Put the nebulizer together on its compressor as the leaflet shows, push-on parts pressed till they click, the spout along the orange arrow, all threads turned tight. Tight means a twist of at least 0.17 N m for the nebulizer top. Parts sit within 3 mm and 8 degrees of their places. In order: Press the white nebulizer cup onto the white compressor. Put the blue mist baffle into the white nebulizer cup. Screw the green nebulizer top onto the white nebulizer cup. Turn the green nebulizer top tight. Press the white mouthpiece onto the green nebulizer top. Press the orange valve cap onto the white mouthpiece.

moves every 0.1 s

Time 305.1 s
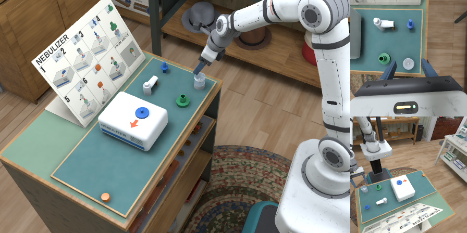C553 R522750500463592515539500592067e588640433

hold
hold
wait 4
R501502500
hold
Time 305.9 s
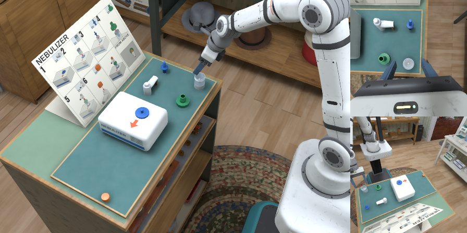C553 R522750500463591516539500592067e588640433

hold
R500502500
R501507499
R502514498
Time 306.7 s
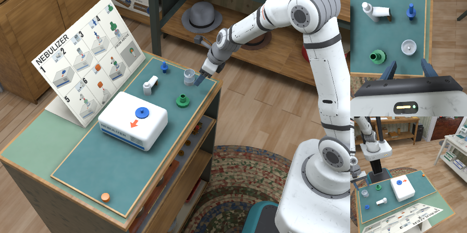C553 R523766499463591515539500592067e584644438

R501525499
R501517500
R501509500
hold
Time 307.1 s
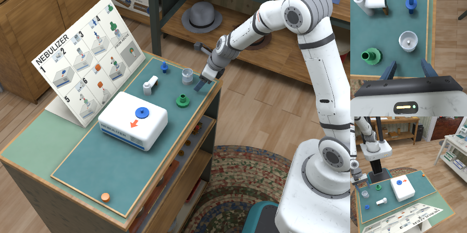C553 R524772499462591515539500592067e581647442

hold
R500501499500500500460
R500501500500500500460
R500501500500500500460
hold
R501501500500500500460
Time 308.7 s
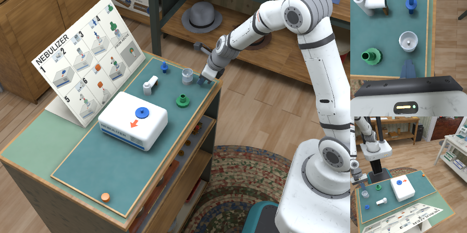C553 R523771499463591515539500592000e581647442

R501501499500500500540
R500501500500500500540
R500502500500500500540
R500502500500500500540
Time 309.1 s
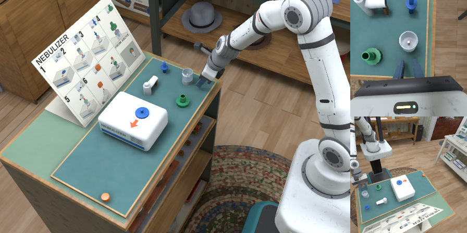C553 R523771498463592515539500592027e581647442

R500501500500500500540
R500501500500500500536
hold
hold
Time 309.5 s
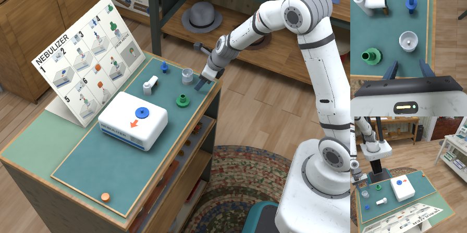C553 R523771498463592515539500592063e581647442

hold
hold
hold
R498501501
R495501503
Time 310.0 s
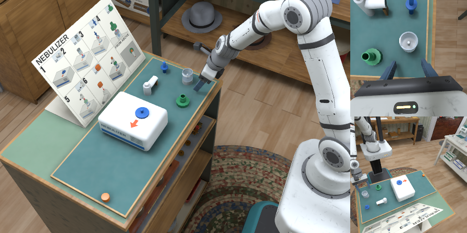C553 R523771499463592515539500592068e581648442

R488501506
R480500510
R478501511
R480501510
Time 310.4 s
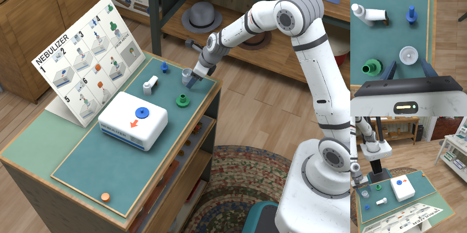C553 R515771503463592515539500592068e578651444

R485501508
R490500505
R495500503
R498501501
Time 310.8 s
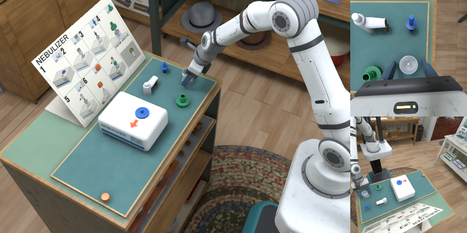C553 R512771505463592515539500592068e575653445

hold
R500501500501500501460
R500501500501500501460
R500501500500500500460
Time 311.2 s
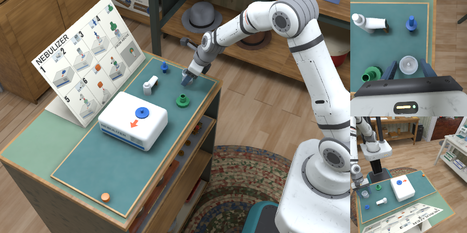C553 R511771505462591516539500592060e575653445

R500501500500500500460
R500501500500500500460
R501501499500500500460
R500501500500500500490
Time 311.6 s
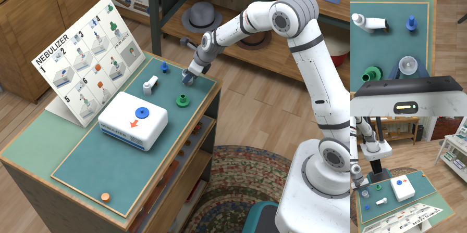C553 R511771505462591516539500592040e575653445

R500501500500500500490
R500501500500500500490
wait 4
R500495499
R498488497
R492479488500499500500
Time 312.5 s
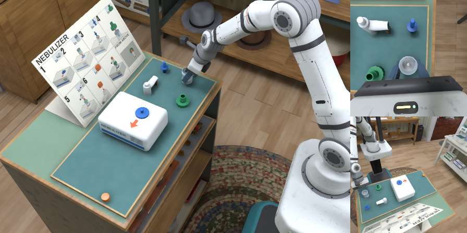C553 R511768504463591516539500592040e576651444

R485474478500497500500
R478471468500496500500
R474471462500496500500
R472472459499495500500
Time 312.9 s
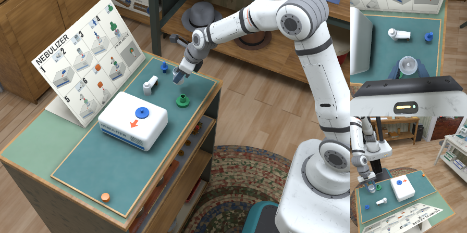C553 R503757493462591515535499594040e576645434

R471474458499495500500
R471475458499495500500
R470477458500496501500
R470478457500496501500
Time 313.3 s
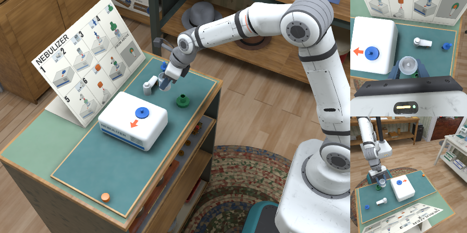C553 R489745473461591512528500596040e576641423

R469480456500495500500
R469484455499495500500
R469488456499496500500
R473498460499496500500
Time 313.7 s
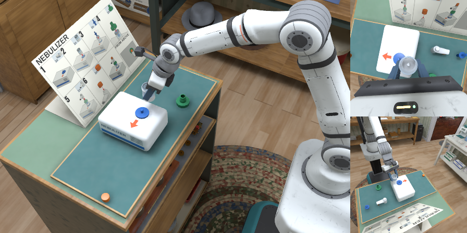C553 R476738455461592509522500598040e573640416

R477507467500496501500
R486514480
R494514492
R500509499500499500500
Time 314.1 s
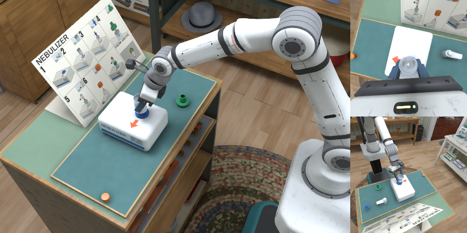C553 R471743448460591508519500598040e568642413

hold
hold
hold
R500501500
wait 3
R500502502
R501502503
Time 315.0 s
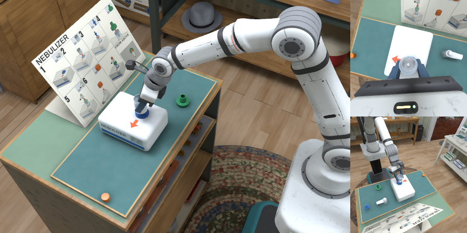C553 R471743448460591508518500598040e568643413

R501502503499500501500
R501503502
R501505502
R500506501
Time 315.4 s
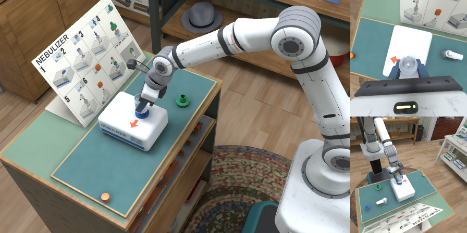C553 R471744449459591507518501598040e568643414

R500506500
R500506500
R500506500
R500506500
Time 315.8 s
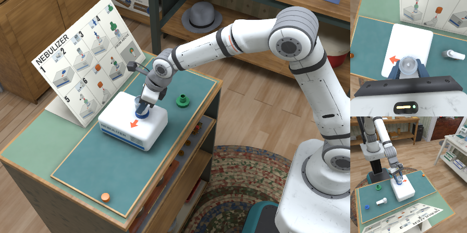C553 R471747449460591507518501598040e567644415

R500506500
R500506500
R500506500
R500506500
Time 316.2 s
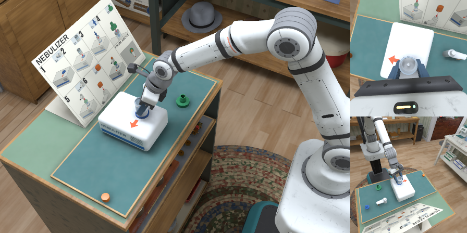C553 R471748449459591507518501598040e566644415

R500508500
R500510500
R500512500
R500513500
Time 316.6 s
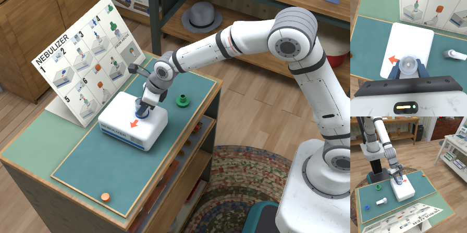C553 R471748449458591507518500598040e566644415

hold
hold
R500506500
R500502500
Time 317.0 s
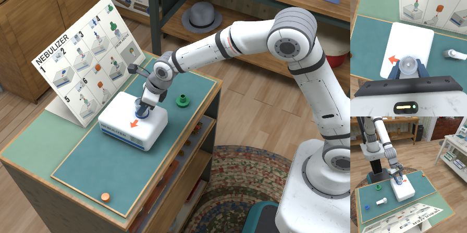C553 R471749449459591507518500598040e566644415

R500500500
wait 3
R500500500500500500519
hold
R500499500
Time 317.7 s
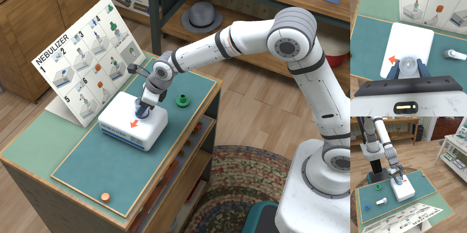C553 R471748449459591507518500598050e566644415

R501500500
hold
hold
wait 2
R500494500
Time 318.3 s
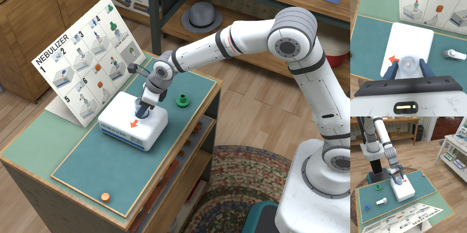C553 R471748449459591507518500598059e566644415

R500486500
R500476500
R501471501500500500479
R503477509500501500500
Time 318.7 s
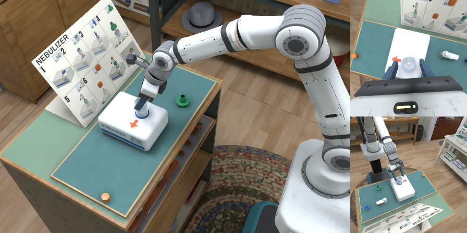C553 R472737449459591507518500598059e570641413

R505487519500503500500
R508500534500505500500
R511508545500506500500
R512512551500506500500
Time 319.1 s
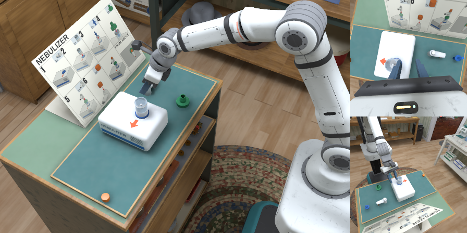C553 R475737464460591510525501597038e571642418

R512514552501507501500
R513516552501507501500
R513517552501507501500
R513518552501507501500
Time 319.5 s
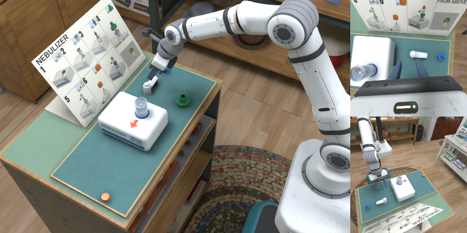C553 R481744486460590515535500594038e570646428

R512519552501507501500
R513520551501507501500
R513520550501507501500
R512520547501506501500
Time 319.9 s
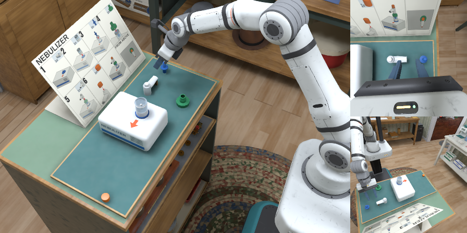C553 R486752507460590519544500590038e568653439

R511520543501506501500
R508517531501504501500
R505512518500503501500
R502506508
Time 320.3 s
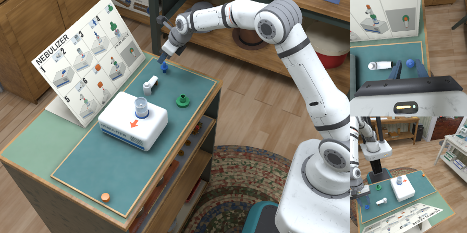C553 R489757519460589521549501587038e567660447

hold
hold
hold
hold
hold
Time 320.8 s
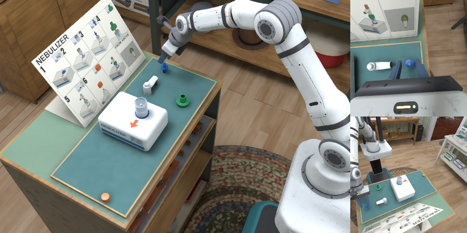C553 R489758519460589522549501587038e567660447

R500505499
R501510499
R501516500501500500500
R501518501
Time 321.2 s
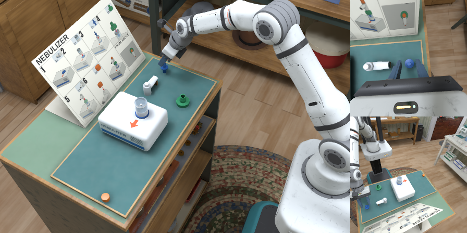C553 R489762519460589522549500587038e566661448

R501516500
R500511500
R500506500
hold
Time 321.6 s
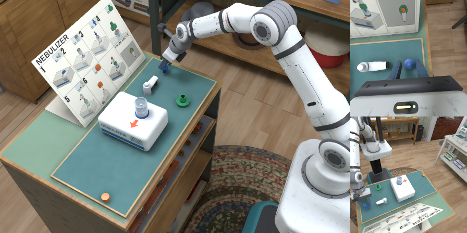C553 R489766519460589522549500587038e565663449

hold
R500500500500500500462
hold
hold
hold
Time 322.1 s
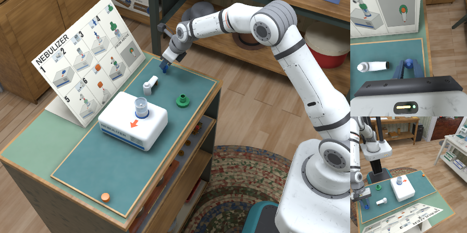C553 R489766519460589522549500587019e565663449

hold
hold
hold
hold
R501494500
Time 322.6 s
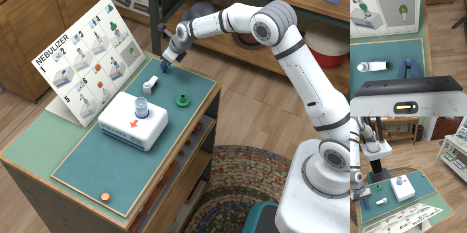C553 R489766519460589522549500587010e565663449

R500485499
R499472494500498500500
R497465486500497500500
R494462473500495500500
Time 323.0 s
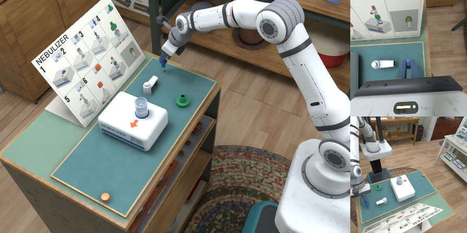C553 R488753515459589521546500589010e568658445

R491464462500494500500
R489468454500494500500
R488471451500494500500
R487474450499493500500
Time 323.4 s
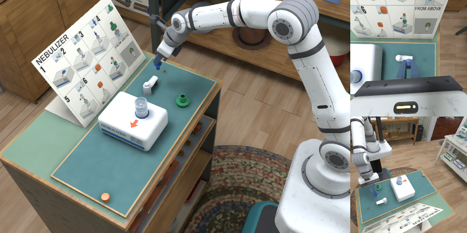C553 R483740496458589518538499593010e571648433

R487475449499493500500
R487478448499493500500
R487479446500493500500
R487481446500493500500
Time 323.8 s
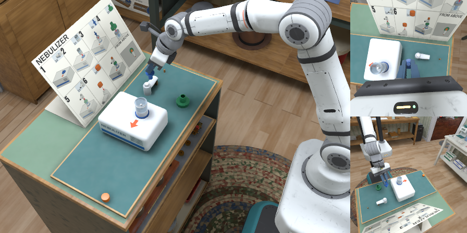C553 R478730474456589514529499596010e575641422

R487483446500494500500
R487487447499494500500
R488492449499494500500
R491502461499495500500
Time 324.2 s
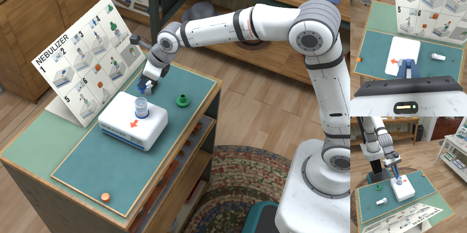C553 R472725453455589510520499598010e577638413

R494511476500496500500
R497516490
R499516497
R500511500
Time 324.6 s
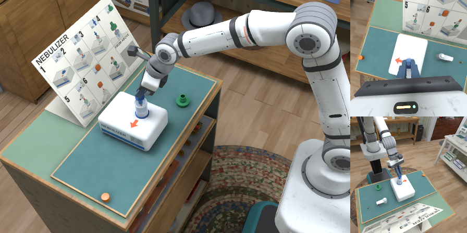C553 R471731448455589509518500598010e575638411

hold
hold
R501500500
hold
hold
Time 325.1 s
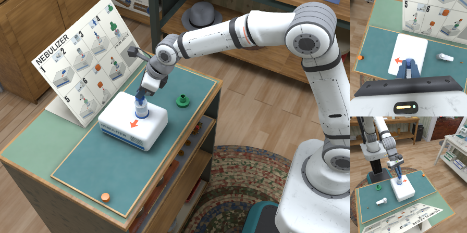C553 R471731449455589509518499598010e575639411

hold
R500502500
R501504500
R501506501499500501500
R501507501
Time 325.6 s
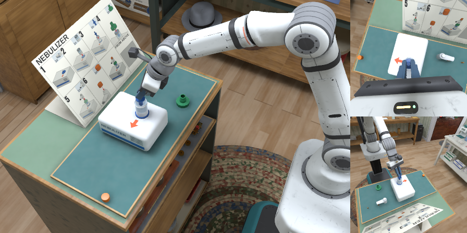C553 R472732449454589508518500598010e574639412

R501507500
R500506499
R500506500
R500506500
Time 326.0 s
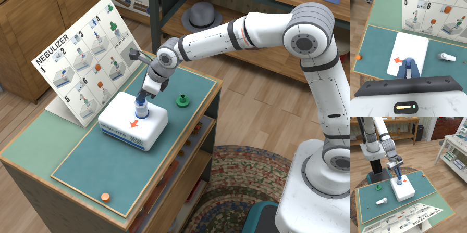C553 R472734449454589508518500598010e574639412

R500506500
R500506500
R500506500
R500506500
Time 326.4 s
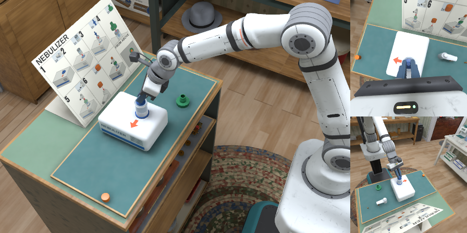C553 R471736449454589508518501598010e573640412

R500506500
R501507500
R501506500
hold
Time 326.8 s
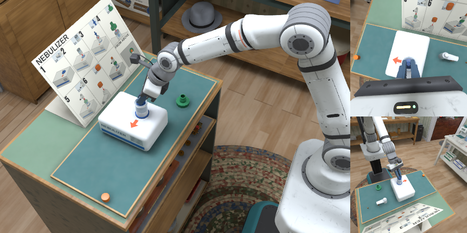C553 R472738449454588508518501598010e572640413

hold
R500501500500500500500
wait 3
R500502500500500500517
R500502500500500499500
R500503500
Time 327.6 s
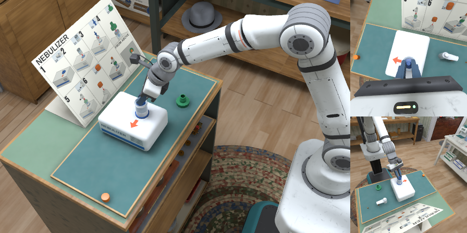C553 R472738449454589508518500598018e572640413

hold
hold
hold
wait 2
R500494500500500500540
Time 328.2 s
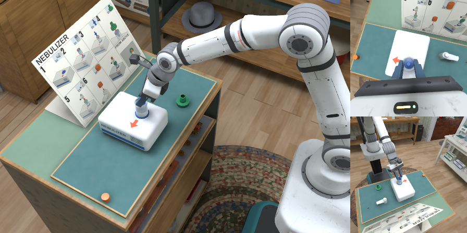C553 R472739449454589508518500598027e572640413

R501487500500500500540
R503481501501498499540
R506481504503494497540
R513490512505488494536
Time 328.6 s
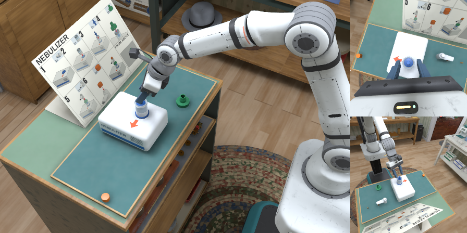C553 R473731449456589508514498599049e575638412

R522501519507482492500
R529511524509476489500
R532517527509472488500
R533523528508471487500
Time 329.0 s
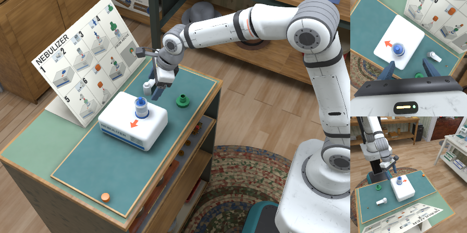C553 R484734458467594506481487597076e577639416

R533525528508470487500
R532527526507469487500
R531529524505469488500
R529532523504469488500
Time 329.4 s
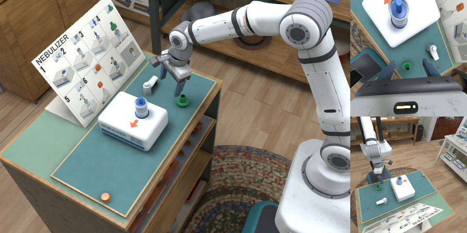C553 R497745469482598502439487578076e574642423

R526534521503469488500
R520534516502472489500
R514532511501476491500
R509524505500483494500
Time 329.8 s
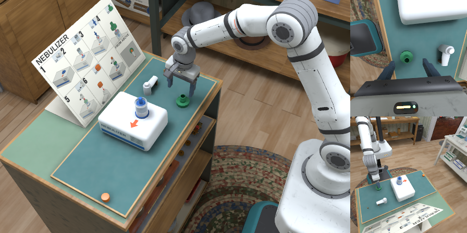C553 R506758476496600500411497546076e569648430

R505515502500490496500
R502508501500495498500
hold
hold
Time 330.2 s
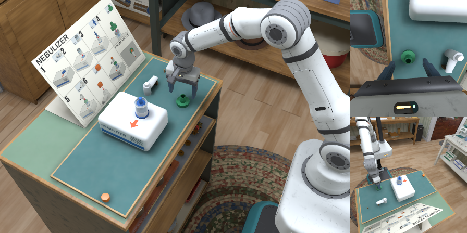C553 R507762477500600500407500537076e567650432

hold
hold
hold
R500508500
R501516501
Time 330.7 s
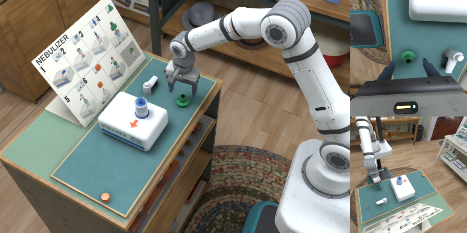C553 R507763477500600500407500537076e567650432

R502526501
R502530501
R501525501
R500517501501500500500
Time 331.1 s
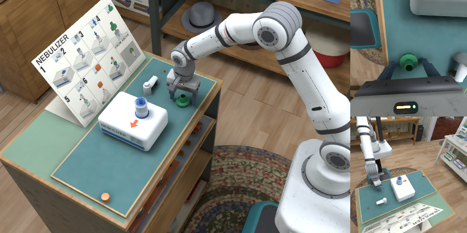C553 R508774477500600500407500537076e563655435

R500508500
hold
R500501500
R500501500500500500460
R500501500500500500460
